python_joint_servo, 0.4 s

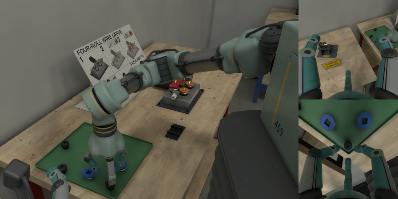R joints 60 38 -71 110 108 -119 -64, 454 -179 66, 0 0 -100, -98 17 0, 38, tips 0 -31 146, 22 12 146, -22 13 146. L joints 57 58 -49 138 -148 69 -47, 504 147 304, 69 -55 -47, -42 -84 35, 142, tips 0 82 147, 71 -41 147, -71 -41 147. Torso joints 459. Base. Camera 319 345 624, 4 -86 -51, -100 -5 0
right.servo_j([1.052, 0.670, -1.238, 1.911, 1.890, -2.083, -1.110])
right.gripper.move(0.038)
right.move_thumb(0.000, -0.031, 0.146)
right.move_index(0.022, 0.012, 0.146)
right.move_middle(-0.022, 0.013, 0.146)
left.servo_j([0.986, 1.016, -0.857, 2.401, -2.585, 1.200, -0.825])
left.gripper.move(0.142)
left.move_thumb(0.000, 0.082, 0.147)
left.move_index(0.071, -0.041, 0.147)
left.move_middle(-0.071, -0.041, 0.147)
torso.move(0.459)
base.move(0.000, 0.000, 0.000)

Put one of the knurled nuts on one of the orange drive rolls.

right.servo_j([1.044, 0.665, -1.239, 1.898, 1.882, -2.080, -1.131])
right.gripper.move(0.042)
right.move_thumb(0.000, -0.030, 0.146)
right.move_index(0.025, 0.014, 0.147)
right.move_middle(-0.026, 0.014, 0.147)
left.servo_j([0.986, 1.016, -0.857, 2.399, -2.584, 1.199, -0.826])
